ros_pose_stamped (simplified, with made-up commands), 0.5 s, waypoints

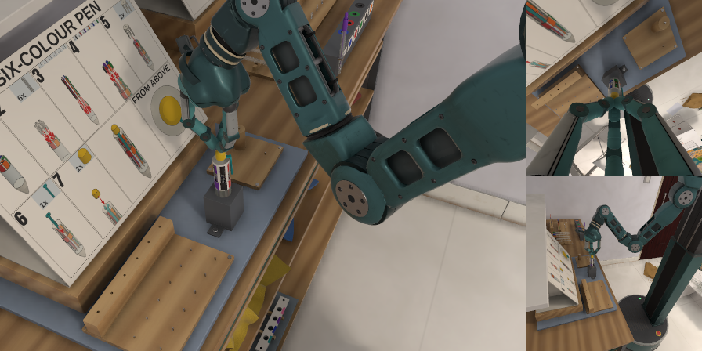R 487 -90 196, -1 1 -100, -87 -50 0, 0, tips 0 -8 153, 6 4 154, -7 4 153. Base. Camera 146 419 760, 32 -61 -73, -89 -46 0
pose: {position: {x: 0.4872, y: -0.0895, z: 0.1958}, orientation: {x: -0.865, y: 0.502, z: 0.007, w: 0.004}}
gripper: {position: 0.0000}
thumb: {thumb_x: 0.0000, thumb_y: -0.0079, thumb_z: 0.1531}
index: {index_x: 0.0063, index_y: 0.0036, index_z: 0.1535}
middle: {middle_x: -0.0070, middle_y: 0.0041, middle_z: 0.1531}
base: {forward: 0.0000, left: 0.0000, turn_left: 0.000}

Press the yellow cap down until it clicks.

pose: {position: {x: 0.4866, y: -0.0903, z: 0.1906}, orientation: {x: -0.865, y: 0.502, z: 0.012, w: 0.007}}
thumb: {thumb_x: 0.0000, thumb_y: -0.0036, thumb_z: 0.1507}
index: {index_x: -0.0002, index_y: -0.0001, index_z: 0.1502}
middle: {middle_x: -0.0021, middle_y: 0.0009, middle_z: 0.1500}
